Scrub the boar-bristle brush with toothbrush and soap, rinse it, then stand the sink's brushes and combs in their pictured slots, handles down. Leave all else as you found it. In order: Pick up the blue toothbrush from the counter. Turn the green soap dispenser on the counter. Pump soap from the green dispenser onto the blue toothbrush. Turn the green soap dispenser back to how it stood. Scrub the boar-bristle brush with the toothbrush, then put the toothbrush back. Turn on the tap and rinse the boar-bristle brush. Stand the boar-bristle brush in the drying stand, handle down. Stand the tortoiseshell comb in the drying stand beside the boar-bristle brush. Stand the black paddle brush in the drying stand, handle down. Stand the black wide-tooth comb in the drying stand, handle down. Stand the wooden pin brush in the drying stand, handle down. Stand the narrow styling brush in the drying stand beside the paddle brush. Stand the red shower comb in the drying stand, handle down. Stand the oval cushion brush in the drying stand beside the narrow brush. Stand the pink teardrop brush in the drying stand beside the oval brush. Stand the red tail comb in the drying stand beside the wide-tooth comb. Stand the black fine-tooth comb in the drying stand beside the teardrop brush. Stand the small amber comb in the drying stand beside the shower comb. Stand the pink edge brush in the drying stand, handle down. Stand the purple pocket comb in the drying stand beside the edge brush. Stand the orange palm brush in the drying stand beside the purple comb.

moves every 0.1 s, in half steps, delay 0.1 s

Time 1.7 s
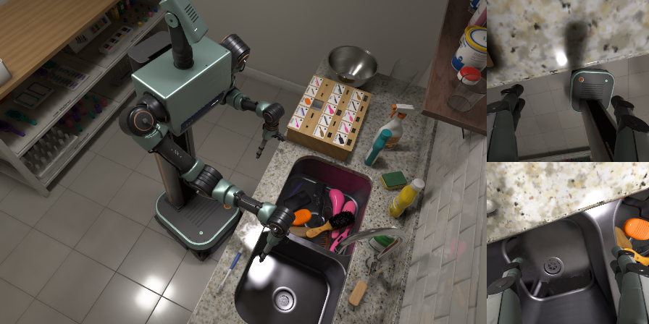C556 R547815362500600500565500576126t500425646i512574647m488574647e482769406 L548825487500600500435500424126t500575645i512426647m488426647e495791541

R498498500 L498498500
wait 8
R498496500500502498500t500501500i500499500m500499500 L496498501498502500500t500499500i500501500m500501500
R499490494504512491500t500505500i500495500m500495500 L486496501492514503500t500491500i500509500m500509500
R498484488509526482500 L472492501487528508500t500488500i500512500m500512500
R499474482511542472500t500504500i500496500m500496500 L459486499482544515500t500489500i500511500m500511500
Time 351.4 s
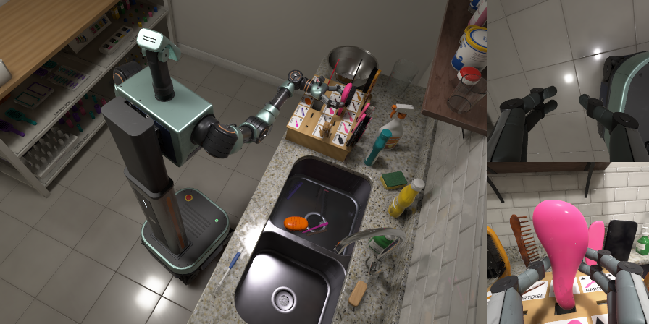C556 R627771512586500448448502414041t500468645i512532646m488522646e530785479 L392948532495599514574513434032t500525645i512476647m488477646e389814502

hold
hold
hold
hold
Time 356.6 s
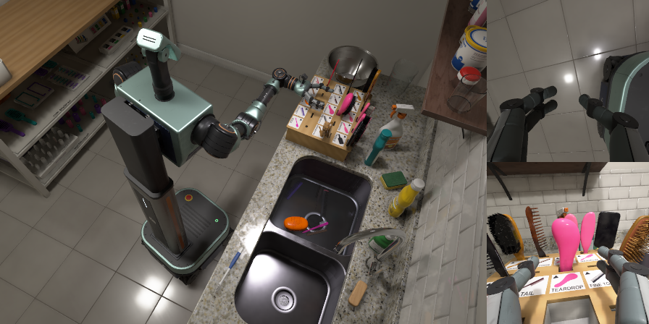C556 R610777522586500448448502414090t500446648i512554649m488553650e519785484 L392948532495599514574513434032t500525645i512476647m488477646e389814502

hold
Rt500495499
hold
R501494496502500500500t500505500i500496500m500496500
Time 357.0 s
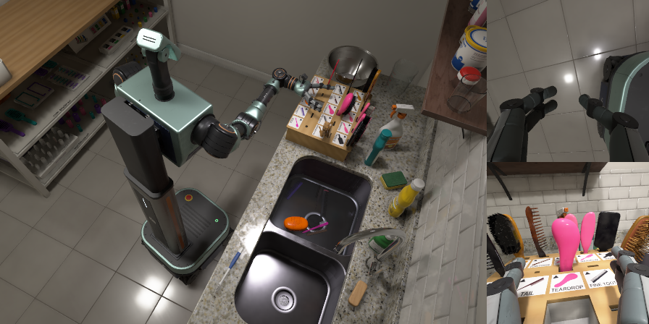C556 R610777522586500448448502414126t500425646i512573647m488574647e519785484 L392948532495599514574513434032t500525645i512476647m488477646e389814502

R516474489511502502500t500512500i500488500m500488500
R533448480520504507500t500511500i500488500
R555418466529506513500t500510499i500489499m500490499
R564404450532506521500t500507500i500489500m500490500
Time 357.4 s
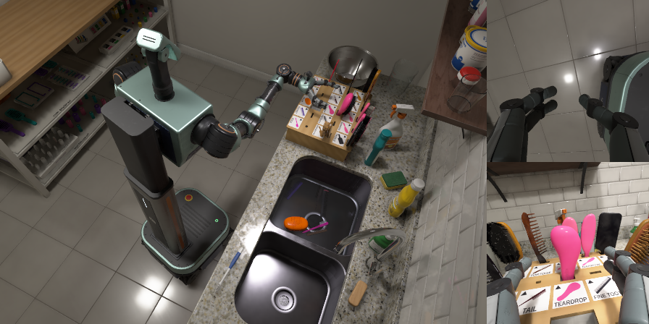C556 R615771519585507447447508416108t500437646i512561647m488562647e522783484 L392948532495599514574513434032t500525645i512476647m488477646e389814502

R566400429529504525500t500506500i500488500m500489500
R563412409522500531500t500505500i500488500m500488500
R554434393516496532500t500506500i500488496m500489499
R549446379511490528500t500507500i500488491m500489494
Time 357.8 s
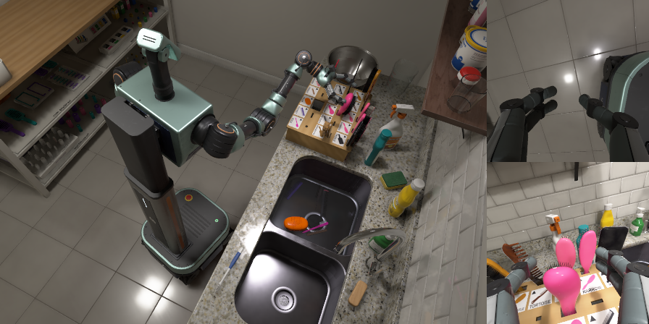C556 R628753504580532449443513419086t500444646i512547646m488549647e536776482 L392948533495599514574513434032t500525645i512476647m488477646e389814502

R544466374505486526500t500508500i500486485m500488488
R542480372500484522500t500509498i500489488m500488486
R541494369493482520500t500509494i500490493m500489490
R540508373491480516500t500509491i500490498m500490495
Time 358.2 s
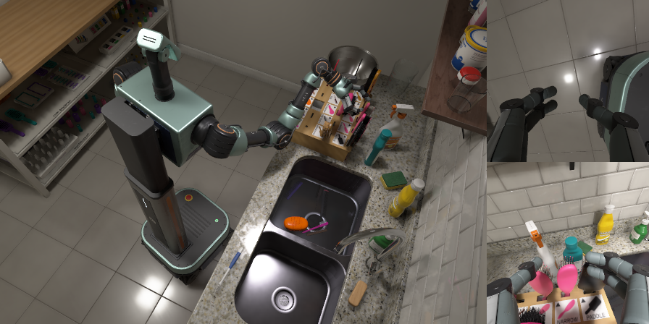C556 R637747478578547458449507414060t500454645i512530632m488533634e552776465 L392948532495599514574513434032t500525645i512476647m488477646e389814502

R538520375485480517500t500510487i500489499m500490498
R537528377483480517500t500511489i500494500m500494499
R532536384480480522500t500509493i500495500m500494500
R527542391478478526500t500507497m500495500
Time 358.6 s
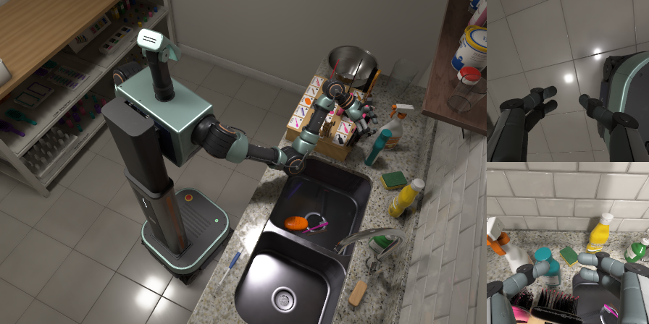C556 R644752453577552464462491408036t500468631i512520631m488523631e563777434 L392948532495599514574513434032t500525645i512476647m488477646e389814502

R517552403477478533500t500506500
R507564413475476541500t500505500m500497500
R492584436476472545500t500507500
R480598459476468549500
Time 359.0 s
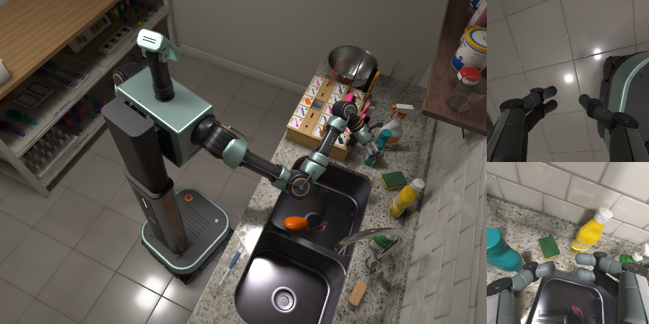C556 R647764434568564465483468407025t500475630i512518631m488518631e565767403 L392948532495599514574514434032t500525645i512476647m488477646e389814502

R467610477476464549500t500501500
R462614491480462548500t500502499i500497499m500497499
R457620498484462548500t500502500i500500499m500500499
R455618500490464545500t500503499i500498499m500498499
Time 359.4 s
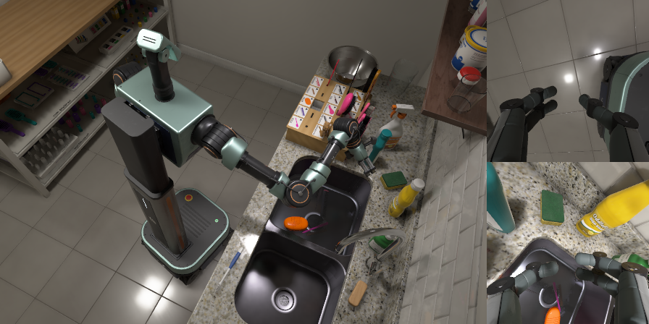C556 R641788430552580470520454413020t500479629i512517630m488517630e562761389 L392948532495599514574513434032t500525645i512476647m488477646e389814502

R453620500494462544500t500501500i500501500m500501500
R451616501496460543500
R449618501499460541500
R447618501503460538500
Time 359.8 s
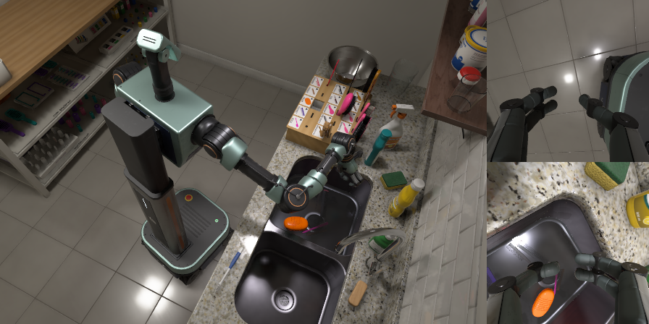C556 R631813430532592477556462426019t500481629i512517630m488517630e559764386 L392948532495599514574514434032t500525645i512476647m488477646e389814502

R445616502508460535500
R444614506510460535500
R443614512514460530500
R444612518515460528500
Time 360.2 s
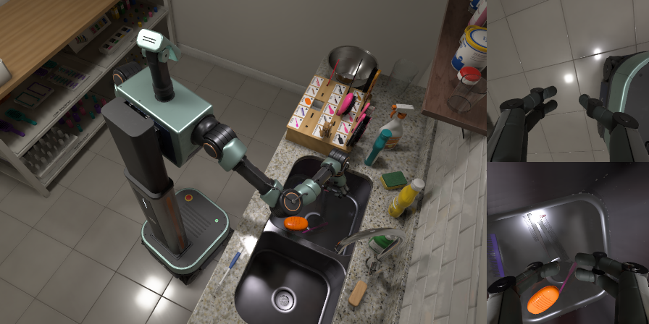C556 R620838432512599489581484444019t500481629i512517630m488517630e554772385 L392948532495599514574514434032t500525645i512476647m488477646e389814502

R455590518514468520500
R465568519511474514500
R480536512507486507500
hold
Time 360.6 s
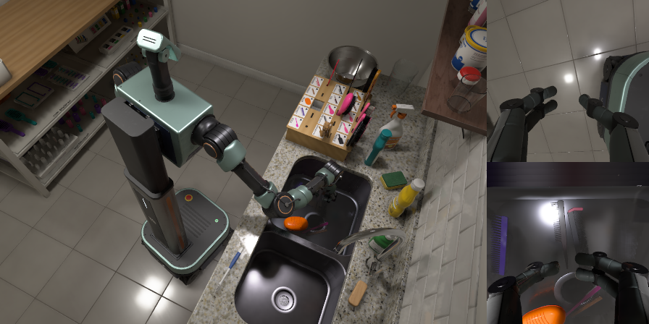C556 R611856436500600500593499462019t500481629i512517630m488517630e549782389 L392948532495599514574514434032t500525645i512476647m488477646e389814502

hold
R498496498500500500500
R498500498
R498514500
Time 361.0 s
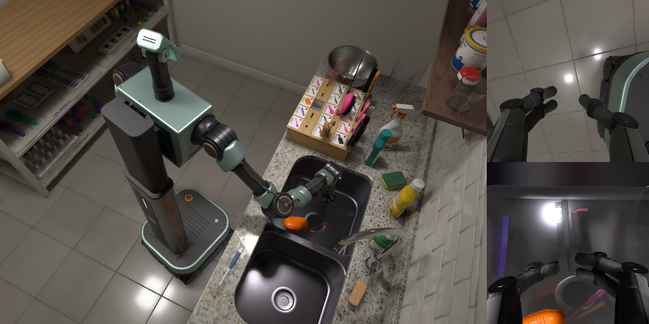C556 R611857436500600501593500463019t500481629i512517630m488517630e548783389 L392948532495599514574513434032t500525645i512476647m488477646e389814502

R496530503
R496542503498500500500
R497546505
R498538502
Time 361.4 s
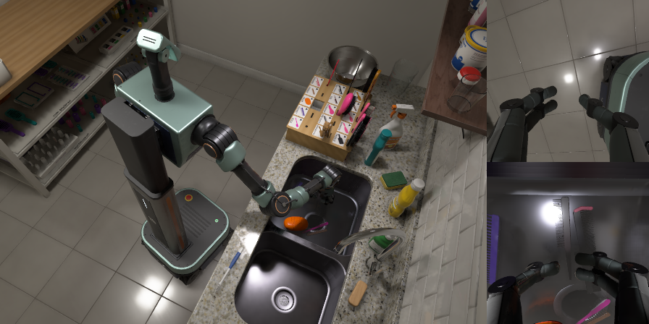C556 R611864436499600500593500463019t500481629i512517630m488517630e547787392 L392948532495599514574513434032t500525645i512476647m488477646e389814502

R498522500
R498508498
hold
hold
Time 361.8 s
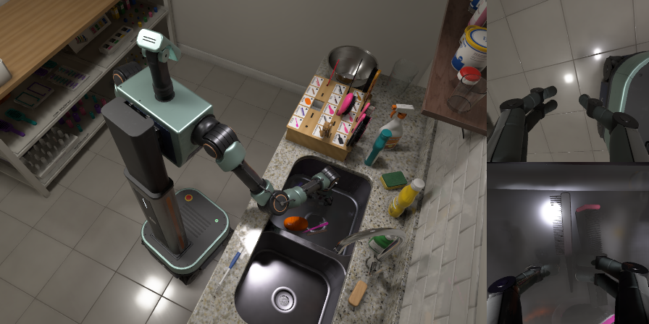C556 R610868437500600500593500463019t500481629i512517630m488517630e545790396 L392948532495599514574513434032t500525645i512476647m488477646e389814502

hold
hold
hold
hold
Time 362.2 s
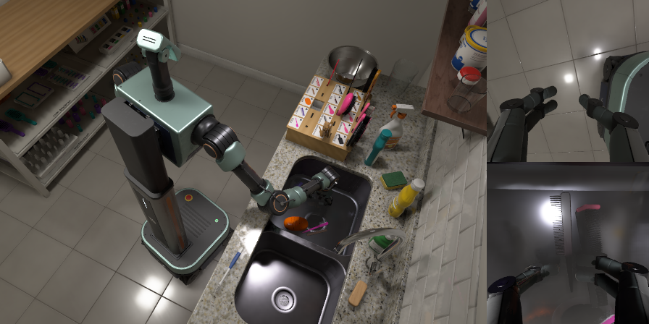C556 R610868437500600500593500463019t500481629i512517630m488517630e545790396 L392948532495599514574513434032t500525645i512476647m488477646e389814502

hold
hold
hold
R498500500t500505500i500496500m500496500
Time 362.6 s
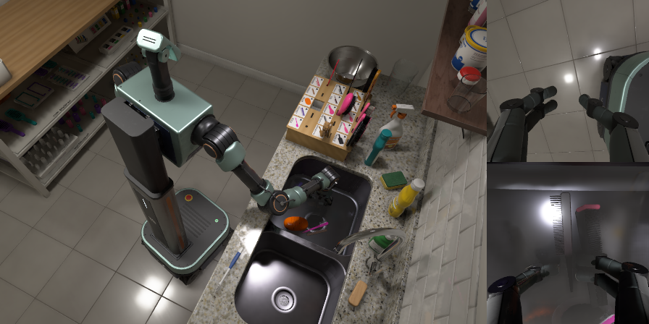C556 R610868437500600500593500463019t500481629i512517630m488517630e545790396 L392948532495599514574513434032t500525645i512476647m488477646e389814502

hold
Ri500496500m500496500
Rt500503500i500496500m500496500
Rt500503500i500496500m500496500
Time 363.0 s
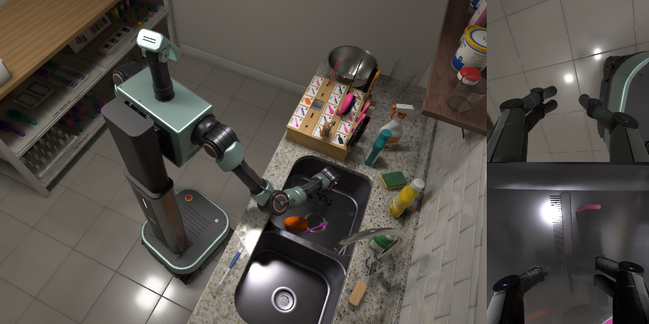C556 R610869437500600500593500463010t500485629i512514630m488513630e545791396 L392948532495599514574513434032t500525645i512476647m488477646e389814502

Rt500503500i500496500m500496500
Rt500504500i500496500m500496500
Rt500504500i500496500m500496500
Rt500504500i500496500m500496500
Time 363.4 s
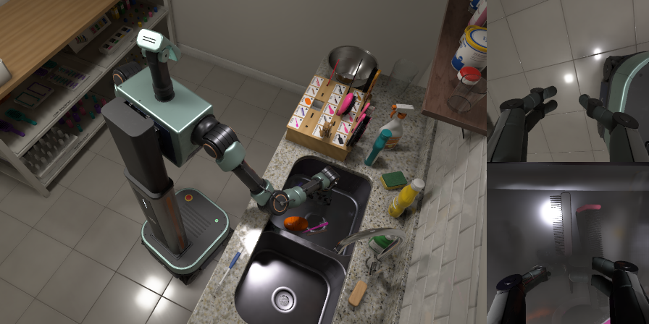C556 R610869437500600500593500463003t500489629i512509630m488509630e545791396 L392948532495599514574513434032t500525645i512476647m488477646e389814502

R498500498t500504500i500496500m500496500
Rt500504500i500496500m500496500
R498500500t500504500i500496500m500496500
Rt500504500i500496500m500496500
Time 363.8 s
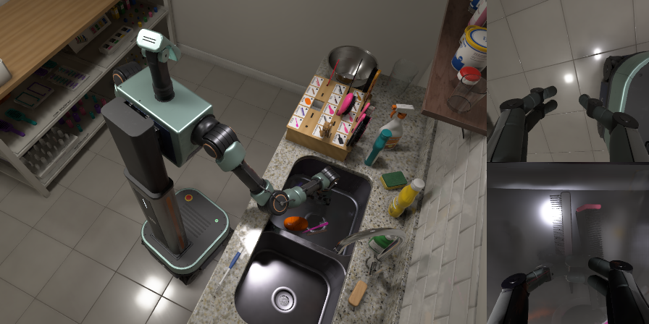C556 R610869437500600500593500463000t500494629i512504630m488504630e545791396 L392948532495599514574513434032t500525645i512476647m488477646e389814502

R498502500t500504500i500496500m500496500
Rt500501499i500499499m500499499
Rt500504497i500496498m500496498
Rt500507495i500494496m500494496
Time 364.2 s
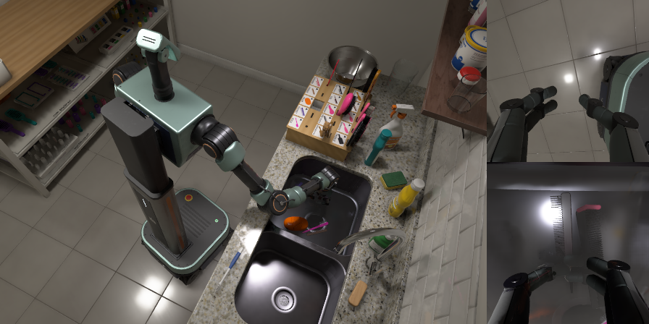C556 R610869437500600500593500463000t500495630i512503631m488503631e545791396 L392948532495599514574513434032t500525645i512476647m488477646e389814502

Rt500508495
Ri500494497m500494497
hold
hold
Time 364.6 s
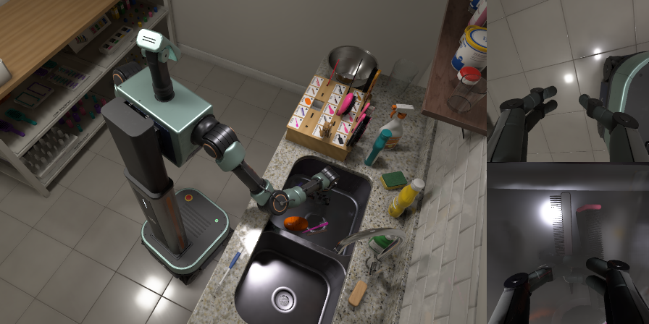C556 R610869437500600500593500463000t500496629i512502630m488502630e545791396 L392948532495599514574513434032t500525645i512476647m488477646e389814502

hold
R500494500
R500488498
R500486498
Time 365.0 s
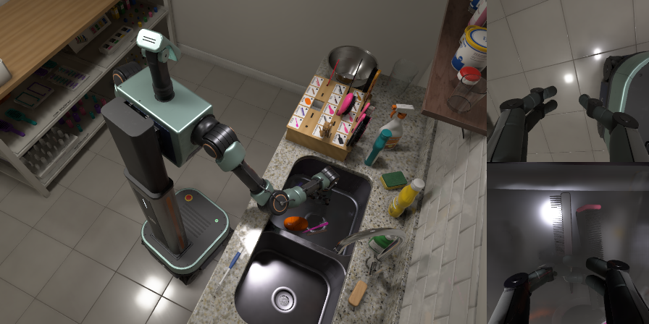C556 R611868437500600500593500463000t500496629i512502630m488502630e545791396 L392948532495599514574513434032t500525645i512476647m488477646e389814502

R498486498
hold
hold
R498498500
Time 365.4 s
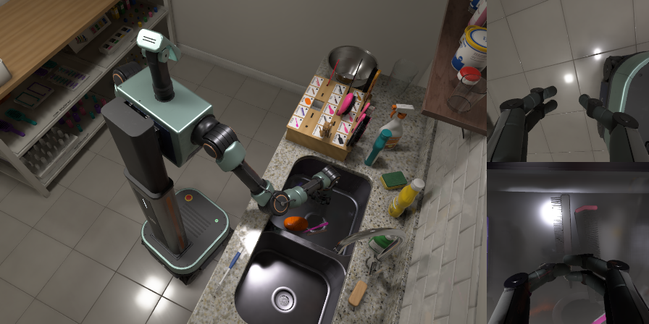C556 R611867437500600500593500463000t500496629i512502630m488502630e546789395 L392948532495599514574513434032t500525645i512476647m488477646e389814502

hold
hold
hold
hold
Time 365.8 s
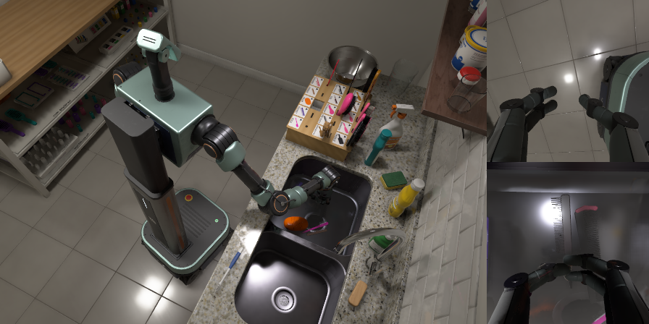C556 R611867437500600500593500463000t500496629i512502630m488502630e546790395 L392948532495599514574513434032t500525645i512476647m488477646e389814502

hold
R496496503t500505496i500496497m500496497
R493496505502500502500t500494501i500507502m500507502
R489494506503500504500t500477505i500521505m500520505
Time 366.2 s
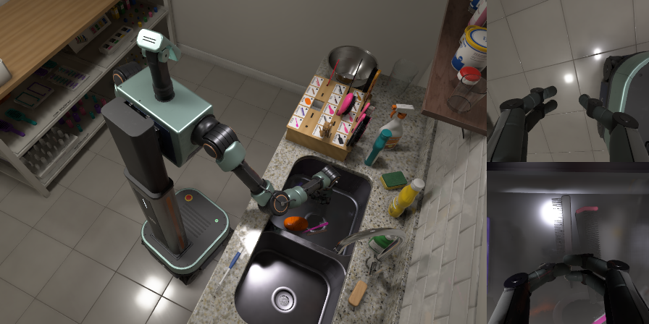C556 R610866437500600500593500463000t500496629i512502630m488502630e546790395 L392948532495599514574513434032t500525645i512476647m488477646e389814502

R487494508503500506500t500472506i500527506m500527506
R488492510501500506500t500474504i500524504m500524504
R488492510501500506500i500518501m500518501
R488492510503500506500i500510500
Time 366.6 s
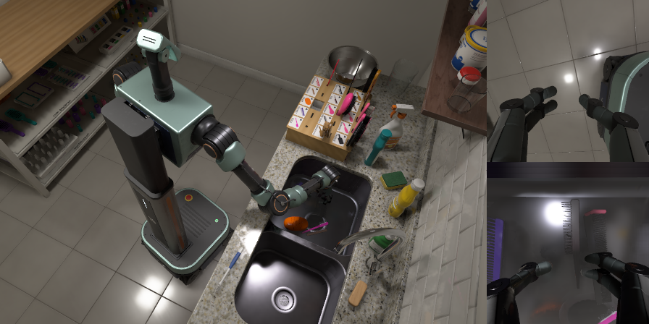C556 R608866439496600501593504463043t500467635i512529636m488528636e546790395 L392948532495599514574513434032t500525645i512476647m488477646e389814502

R488494510503500506500
R488494510503500506500
R488494510503500506500
R488492510503500506500
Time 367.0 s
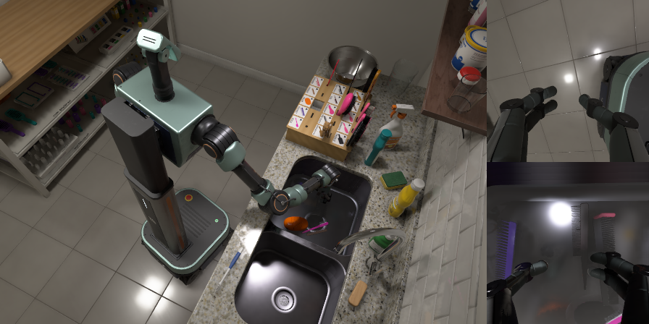C556 R606865441492600503593509463055t500463635i512536636m488536636e546790396 L392948532495599514574513434032t500525645i512476647m488477646e389814502

R488492510503500506500
R489492508503500506500
R491494506
R494496503500500502500
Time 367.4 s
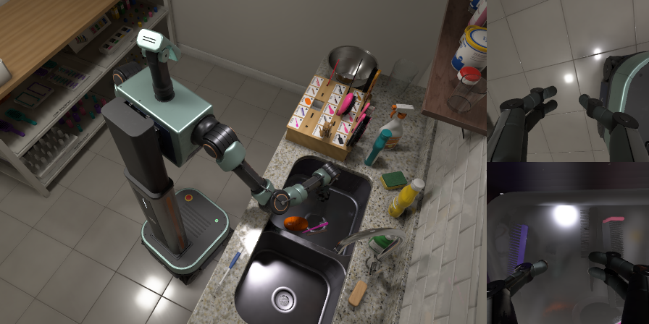C556 R604864443488599505592513463055t500463635i512536636m488536636e546790396 L392948532495599514574513434032t500525645i512476647m488477646e389814502

hold
hold
hold
R498502498
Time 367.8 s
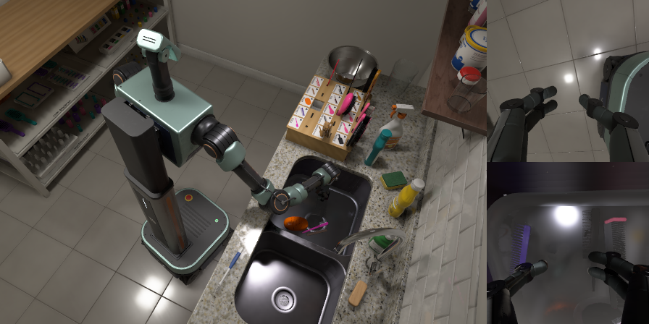C556 R603864444487599505592514463055t500463635i512536636m488536636e546790397 L392948532495599514574513434032t500525645i512476647m488477646e389814502

R498508498
R498510500
R498510500
hold
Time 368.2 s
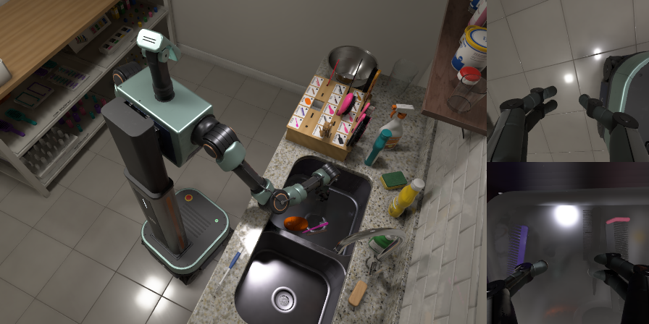C556 R603865444487599505592514463055t500463635i512536636m488536636e546791398 L392948532495599514574513434032t500525645i512476647m488477646e389814502

hold
hold
hold
R498500500
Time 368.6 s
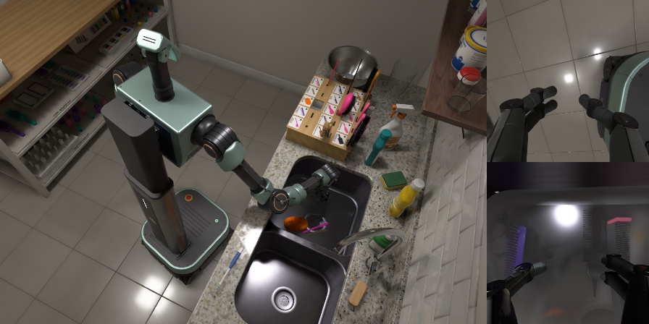C556 R603866444487599505592514463055t500463635i512536636m488536636e546791398 L392948532495599514574513434032t500525645i512476647m488477646e389814502

hold
R498502500
hold
R498500498i500501501
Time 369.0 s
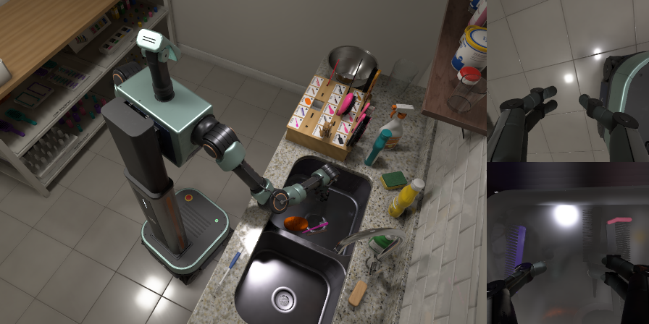C556 R603866444488599505592513463055t500463635i512535635m488535635e546791398 L392948532495599514574513434032t500525645i512476647m488477646e389814502

Rm500501501
R493500497
R489500494
R482500489i500501501
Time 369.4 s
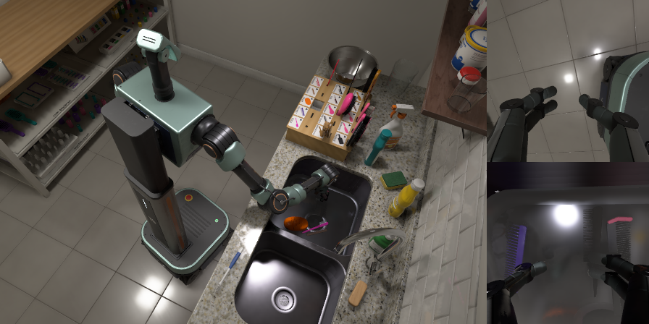C556 R603866444488599505592513463055t500463635i512536635m488536636e546791398 L392948532495599514574513434032t500525645i512476647m488477646e389814502

R477500484
R475500484
R473500485
R473498485i500501501
